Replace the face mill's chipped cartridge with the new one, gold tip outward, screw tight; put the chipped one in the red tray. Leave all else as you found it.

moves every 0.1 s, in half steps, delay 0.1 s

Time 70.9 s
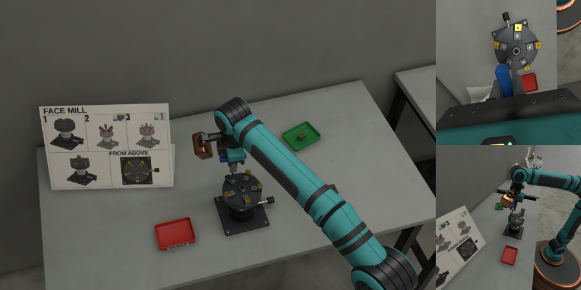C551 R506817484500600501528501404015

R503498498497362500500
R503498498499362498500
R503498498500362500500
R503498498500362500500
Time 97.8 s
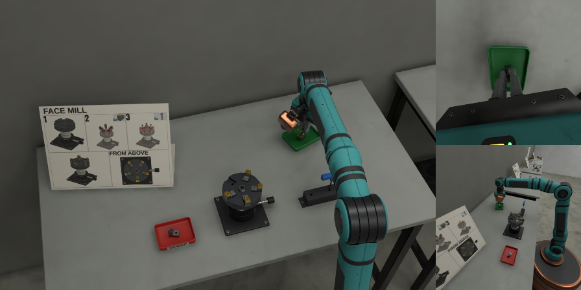C551 R572862558500600500573500432009

hold
hold
hold
R502496499500500500521
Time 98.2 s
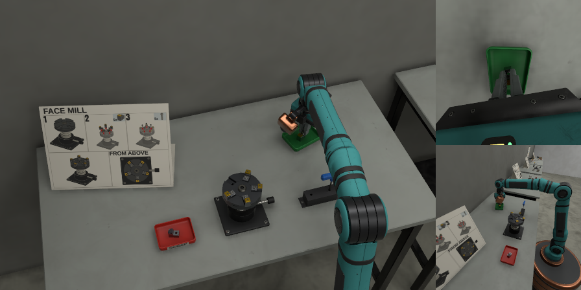C551 R572864558500600500573500432009

hold
hold
hold
R499498496
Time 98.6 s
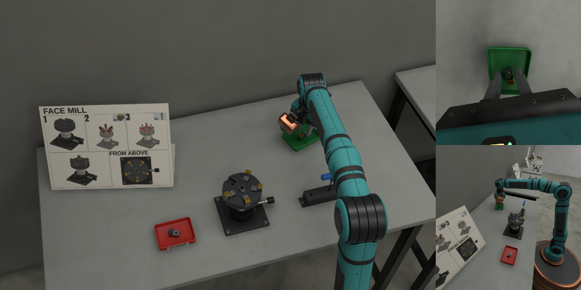C551 R572864558500600500573500432030

R494506489
R487512483
R481516479
R483514481
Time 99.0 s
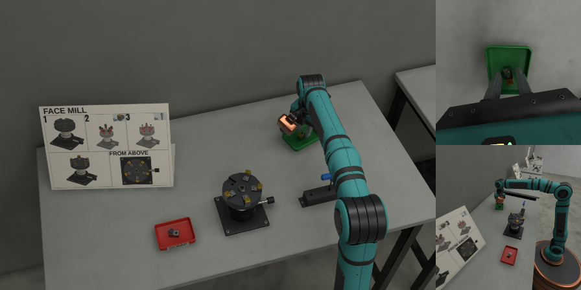C551 R572865557500600500573500432030

R489510486
hold
hold
hold
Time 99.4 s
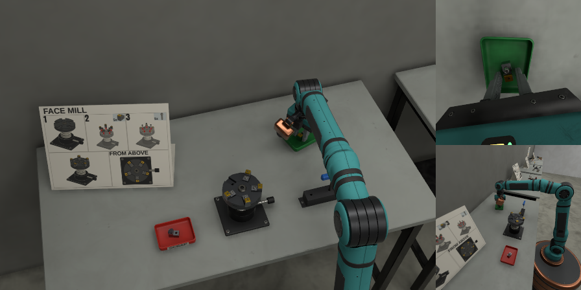C551 R569867555500600500573500432030

hold
hold
hold
R500498497500500500470
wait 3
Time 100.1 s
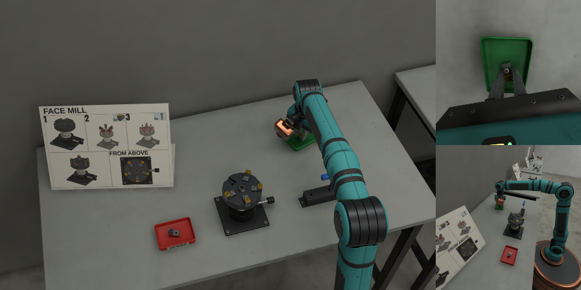C551 R569867555500600500573500432018

R502490499
R502478499
R502462499
R502448499
R502444499
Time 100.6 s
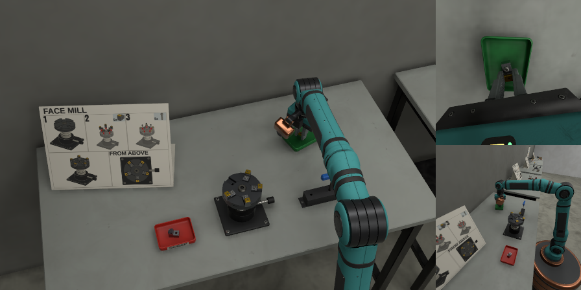C551 R569864555500600500573500432018

R502450499
R502462499
hold
hold
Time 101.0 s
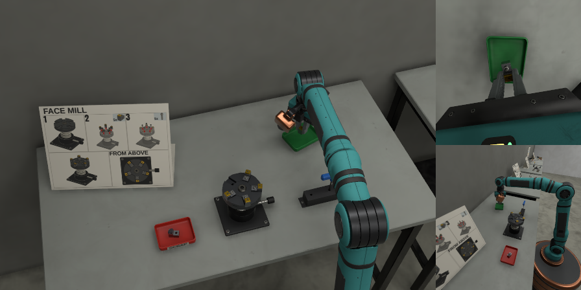C551 R569856555500600499573500432018

hold
hold
R491474489500506500500
R479452476500514500500
R454434450500530500500
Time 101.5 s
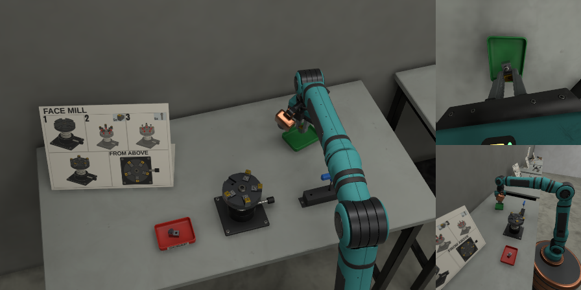C551 R569856555500600499573499432018

R434434427500544500500
R415436409500556500500
R406434401500560500500
R404432397501562502500
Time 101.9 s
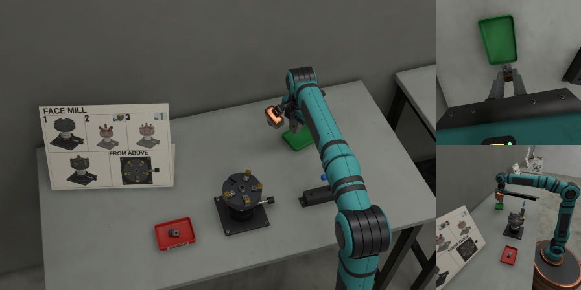C551 R559845545501600500556499417018

R402430396501564502500
R402430396501564502500
R401432394498564501500
R402432396498564501500
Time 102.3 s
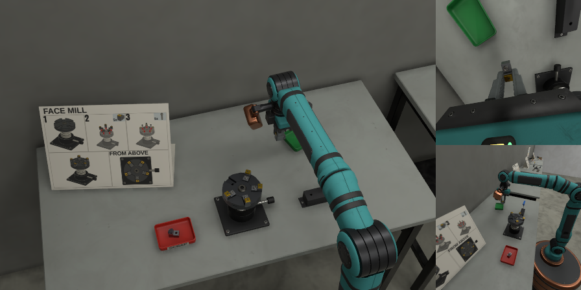C551 R543834528501600500522500402018

R401434394498564501500
R400442393501566502500
R399452391501566502500
R400468393500566503500
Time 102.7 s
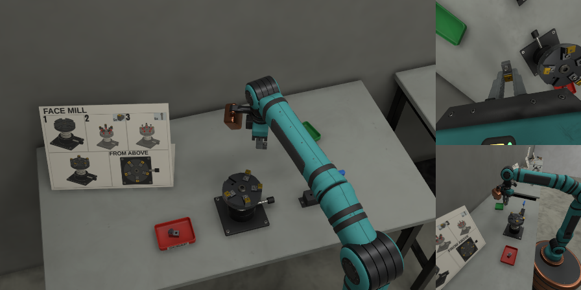C551 R526824511501600500484500401018

R405482396498562501500
R414500407498556501500
R428514422498548501500
R451532447498534501500
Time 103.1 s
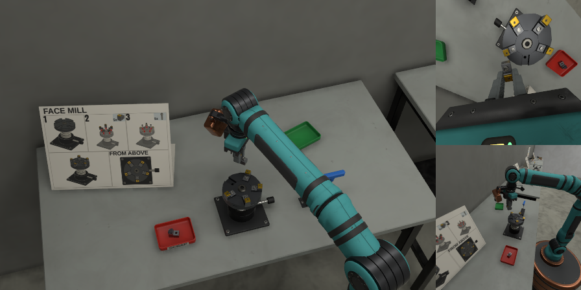C551 R509820493500600500450500414018

R473542468
R489544486
R498538494501502502500
R500524497
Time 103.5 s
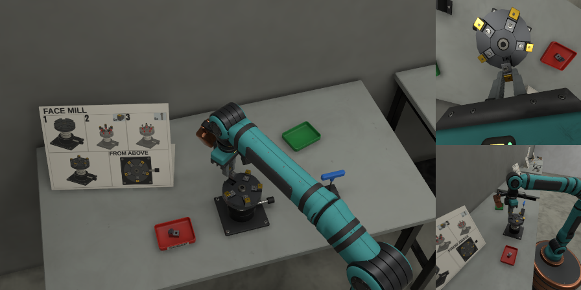C551 R502826487500600500437500422018

R503510498
R502500499500500500500
hold
hold
